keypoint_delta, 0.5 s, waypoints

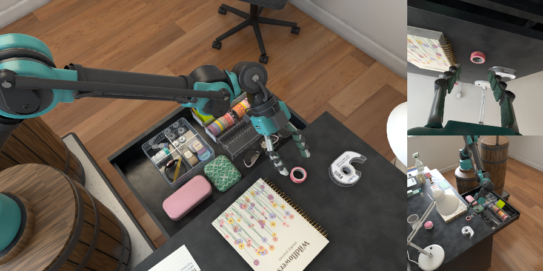R 163 824 370, 44 71 -55, 78 0 63, 66. Camera 1004, -8 87 48, 100 9 0

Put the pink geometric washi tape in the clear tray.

R499499501503499502496499496
